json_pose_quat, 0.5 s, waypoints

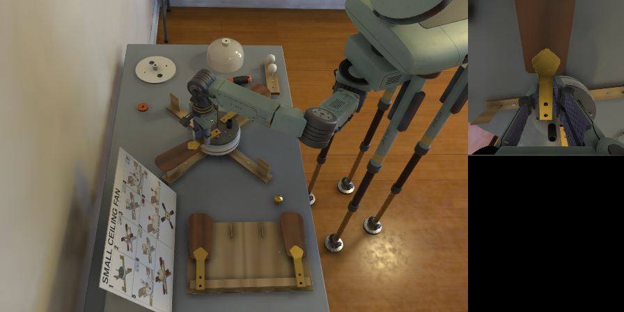R 751 -63 911, -1 1 -100, 29 -96 -2, 23. Base. Camera 1072 824 2042, -27 -54 -79, -92 39 5
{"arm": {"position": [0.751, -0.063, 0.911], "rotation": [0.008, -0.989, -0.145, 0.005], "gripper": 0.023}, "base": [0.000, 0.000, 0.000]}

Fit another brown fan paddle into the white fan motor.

{"arm": {"position": [0.764, -0.091, 0.899], "rotation": [0.003, -0.976, -0.217, 0.000], "gripper": 0.011}}
